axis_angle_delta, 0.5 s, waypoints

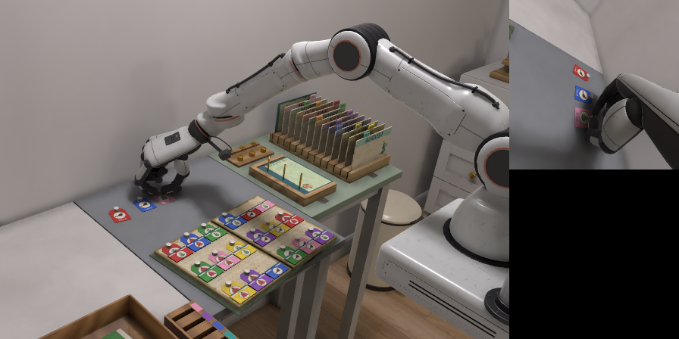R 826 210 4, 20 1 -98, 45 89 10, 0, tips 24 52 155, 26 80 157, 9 62 104, -14 57 93, -30 56 84. Base. Camera -253 1001 825, 60 -64 -48, -69 -72 9

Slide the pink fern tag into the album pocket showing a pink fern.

position: -0.5 -0.6 1.8; rotation: -0.65 -0.33 -0.69 0.3; thumb: 0.2 1.2 -0.6; index: 0.2 -1.2 -0.6; middle: 0.0 -0.1 -0.9; ring: 0.0 0.0 -0.8; little: 0.1 0.1 -0.7
base: -0.1 0.0 0.0
